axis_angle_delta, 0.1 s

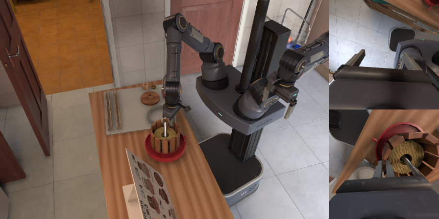R 447 4 138, -1 0 -100, 89 46 0, 10. L 180 360 404, 0 0 -100, 0 -100 0, 110. Base. Camera 1014 874 1233, -37 -62 -69, -85 52 0

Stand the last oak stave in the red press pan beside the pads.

right position: -0.1 0.0 0.0; gripper: 2.1
left position: 0.0 0.0 0.0
base: 0.0 0.0 0.0
